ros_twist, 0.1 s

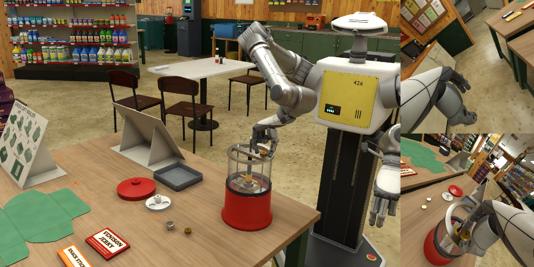R 599 -110 294, 1 -1 -100, -2 -100 1, 19, tips 15 26 134, 17 74 135, 7 47 74, -11 45 65. L 600 274 204, 0 0 -100, -98 -17 0, 56, tips 13 -15 134, 26 -87 135, 7 -87 135, -11 -43 72. Base. Camera 1568 411 794, -72 -59 -37, -64 77 0

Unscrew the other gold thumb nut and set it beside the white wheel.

right_twist: {linear: {x: 0.000, y: 0.000, z: 0.000}, angular: {x: 0.02, y: 0.00, z: -1.93}}
right_gripper: {position: 0.019}
right_thumb: {thumb_x: 0.000, thumb_y: 0.000, thumb_z: 0.000}
right_index: {index_x: 0.000, index_y: 0.000, index_z: 0.000}
right_middle: {middle_x: 0.000, middle_y: 0.000, middle_z: 0.000}
right_ring: {ring_x: 0.000, ring_y: -0.007, ring_z: 0.016}
left_twist: {linear: {x: 0.000, y: 0.000, z: 0.000}, angular: {x: 0.00, y: 0.00, z: 0.00}}
left_gripper: {position: 0.056}
left_thumb: {thumb_x: 0.000, thumb_y: 0.000, thumb_z: 0.000}
left_index: {index_x: 0.000, index_y: 0.000, index_z: 0.000}
left_middle: {middle_x: 0.000, middle_y: 0.000, middle_z: 0.000}
left_ring: {ring_x: 0.000, ring_y: 0.000, ring_z: 0.000}
cmd_vel: {linear: {x: 0.000, y: 0.000}, angular: {z: 0.00}}
